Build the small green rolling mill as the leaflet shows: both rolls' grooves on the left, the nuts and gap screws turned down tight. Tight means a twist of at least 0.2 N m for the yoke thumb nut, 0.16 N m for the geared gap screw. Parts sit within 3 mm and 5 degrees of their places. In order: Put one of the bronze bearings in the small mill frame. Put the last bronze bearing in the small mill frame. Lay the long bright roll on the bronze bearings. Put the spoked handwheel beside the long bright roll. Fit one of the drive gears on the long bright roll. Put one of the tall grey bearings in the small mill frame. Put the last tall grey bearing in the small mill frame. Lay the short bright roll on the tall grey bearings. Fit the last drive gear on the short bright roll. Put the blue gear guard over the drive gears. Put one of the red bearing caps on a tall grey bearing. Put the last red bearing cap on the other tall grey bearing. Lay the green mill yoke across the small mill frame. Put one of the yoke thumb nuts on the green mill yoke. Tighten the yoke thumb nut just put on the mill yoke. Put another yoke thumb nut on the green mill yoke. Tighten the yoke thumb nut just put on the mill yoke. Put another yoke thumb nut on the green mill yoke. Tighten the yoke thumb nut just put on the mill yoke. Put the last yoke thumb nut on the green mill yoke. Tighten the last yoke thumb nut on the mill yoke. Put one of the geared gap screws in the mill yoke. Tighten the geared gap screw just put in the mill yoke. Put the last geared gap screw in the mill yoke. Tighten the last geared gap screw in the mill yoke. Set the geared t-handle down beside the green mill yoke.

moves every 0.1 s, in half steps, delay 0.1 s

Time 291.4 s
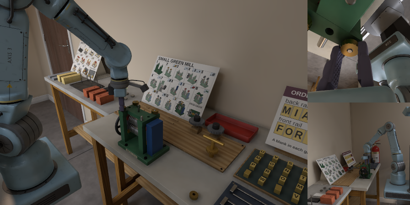C526 R469591419498600500508500400025e417489382

R497500503500524500490
R494500502500550500500
R493500503500574500500
R491500505500592500500
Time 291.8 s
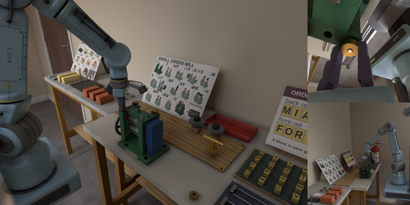C526 R468591419498600500475500403025e415489383

R491500505500598500500
R492500506500598500500
R493500508498594501500
R496500508498594501500
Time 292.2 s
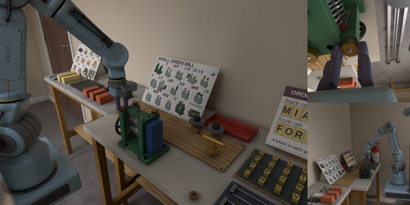C526 R466592421499600500417499445024e414489385

R496500508498596501500
R498500510500594500500
R499500508498594501500
R501500507498596501500
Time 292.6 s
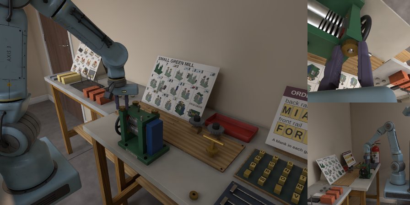C526 R466592423499600500401499514023e413489386

R502500509498598501500
R503500507498598501500
R505500506498598501500
R507500505498598501500
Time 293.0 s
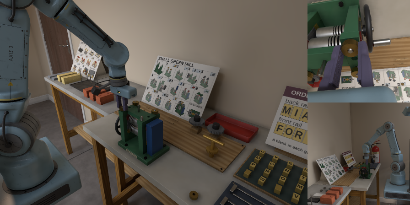C526 R467592425499600500437499578023e414489388

R507500502498600501500
R508500501498604501500
R507500499500604503500
R507500497500604503500
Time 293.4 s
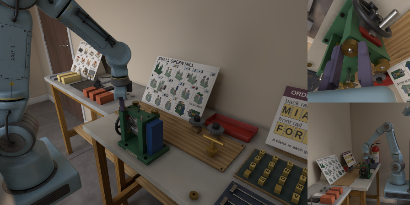C526 R469592425499600500509500600023e415490390

R506500495498604501500
R505500493498604501500
R505500493500594503500
R497500500500464500500
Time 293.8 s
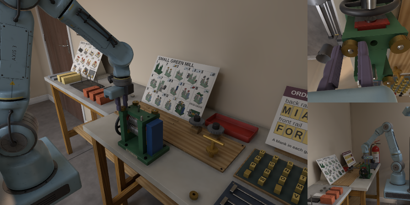C526 R471592425499600500575501567025e415490391

R496500501499428498490
R496500501499454498490
R497500500500490500490
hold
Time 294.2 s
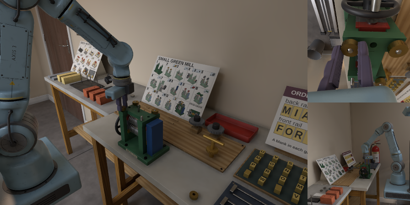C526 R470592425500600500551501586023e415490391

R499500498500510500500
R502500499500532500500
R502500496501550502500
R503500495501556502500
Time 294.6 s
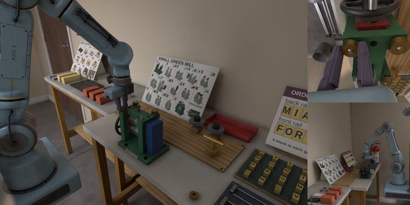C526 R470592425500600500567500574025e415490391

R504500492500558500500
R502500490500558500500
R501500492498558501500
R499500493498556501500
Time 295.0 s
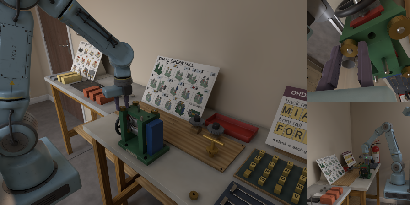C526 R471592423500600500592500539025e415490392

R498500494500546500500
R499500496500522500500
hold
hold
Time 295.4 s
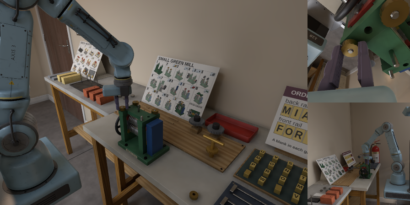C526 R471592423500600500598500520023e415490392

R499500498500502500510
R499500498500502500509
hold
hold
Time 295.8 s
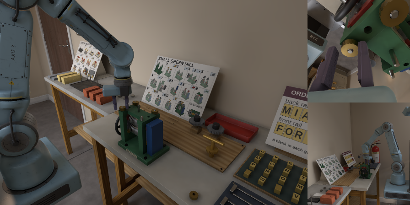C526 R471592423500600500598500518032e414490392

R500500500
R503498500
R504484499
R504458499
R512450483500486500500
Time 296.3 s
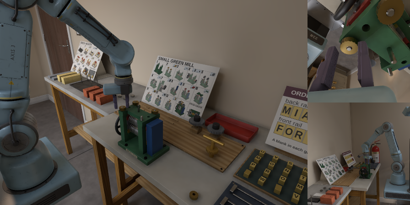C526 R472587423500600500598500519032e413489391

R537472450500462500500
R560494421500444500500
R566500409500438500500
R564500410500436500506
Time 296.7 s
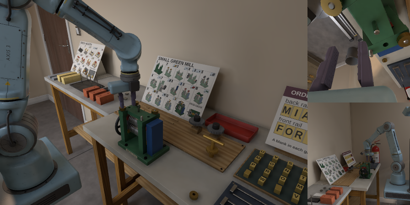C526 R483584408500600500585500553032e416490387

R564500413500438500500
R564502413500438500500
R561500413499436498500
R561506416499436498500e550516470
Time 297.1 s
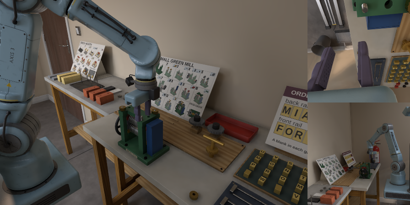C526 R497584388499600501551500586038e425492383

R558516422499438498500e555520466
R554532426500438500500
R548548436500438500500
R545564444499438498500
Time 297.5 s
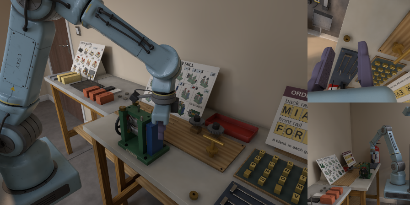C526 R508590372498600501506500600038e438498376

R541578449499436498500
R538586454500436500500
R538592454502436499500
R536592456500438497500
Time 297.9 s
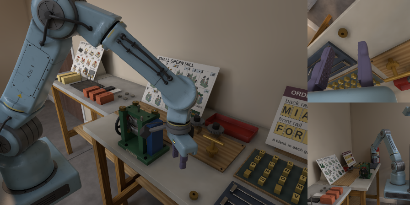C526 R517609361498600501458499591038e453507367

R536592456500438497500
R529574466499450498500
R515538483499474498500
hold
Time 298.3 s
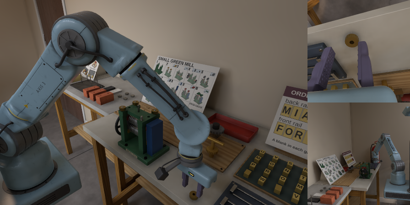C526 R523623353498600500430499571038e462517359

hold
hold
hold
R508516509
R515532516
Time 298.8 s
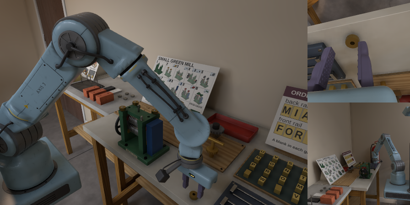C526 R523624354499600500429499571038e463518359

R517536515
R512530508
R507526502
R504524499
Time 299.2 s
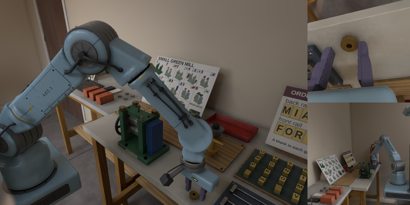C526 R526631357499600500429499571038e468523360

R503514497
hold
hold
R500500500500500500462
